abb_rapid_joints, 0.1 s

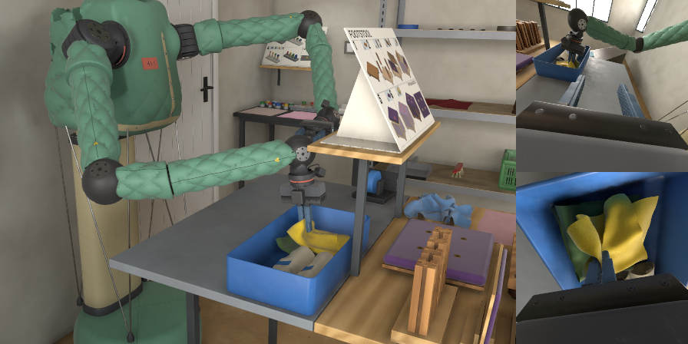R joints 44 36 -46 92 48 -94 -53, 852 -257 862, 15 0 -99, 99 0 15, 4. L joints 106 45 -141 109 -141 -42 34, 692 102 1021, 0 -99 -15, -100 0 0, 60. Torso joints 761. Base. Camera 1311 -1423 1385, -44 85 -28, 88 47 2
T_ROB_R: MoveAbsJ [43.5,35.7,-45.7,92.0,47.8,-94.3,-52.9], vmax, fine, tool0;
T_ROB_R: g_MoveTo 3.6;
T_ROB_L: MoveAbsJ [105.8,45.2,-141.5,109.0,-140.6,-42.4,34.3], vmax, fine, tool0;
T_ROB_L: g_MoveTo 59.7;
Set_torso [760.5];
Set_base [0.0,0.0,0.0];

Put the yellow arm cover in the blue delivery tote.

T_ROB_R: MoveAbsJ [43.8,36.6,-44.9,94.7,48.1,-95.0,-51.9], vmax, fine, tool0;
T_ROB_R: g_MoveTo 0.0;
